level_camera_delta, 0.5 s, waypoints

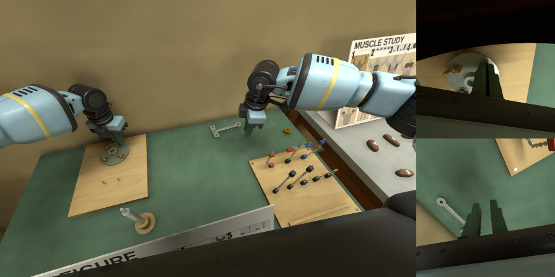R 144 428 371, 0 100 0, -4 0 -100, 17. L -348 489 368, 0 100 -1, 100 0 -8, 2. Base. Head -10 52. Camera 529, 0 79 62, 100 0 0

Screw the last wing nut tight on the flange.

R500500500501501500500 L500501500500625499498 B500500500
